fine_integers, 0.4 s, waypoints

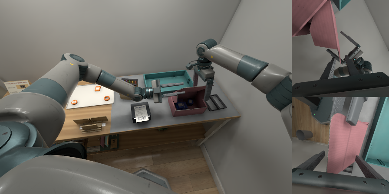R 685 -108 188, -10 -24 -97, 86 47 -21, 128. L 623 3 237, 38 -91 17, 76 41 51, 40. Base. Head 21 51. Camera 128 28 729, 58 22 -78, 36 -93 0
68548,-10807,18822,15524,26640,-4054,12754,62251,279,23698,10765,9287,-5219,3971,0,0,0,3689,8961

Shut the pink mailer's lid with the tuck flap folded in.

66271,-8650,18291,15554,26683,-4053,12800,62493,-448,23839,10758,9312,-5202,3971,-2,2,1,3668,8963
